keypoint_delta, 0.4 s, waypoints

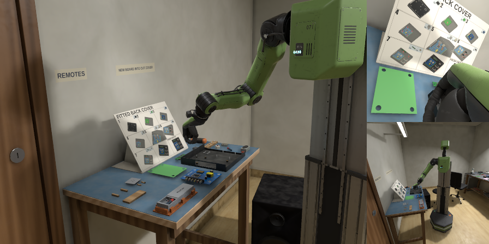R 17 386 1273, -2 100 1, -50 -1 87, 0, tips 17 39 106, 19 51 108, 7 44 68, -10 42 60. Base. Camera 534, -1 22 98, 100 3 0

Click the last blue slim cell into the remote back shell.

R500500500500499500500499500t501502499i500498499m500500500r500500500 B486501404
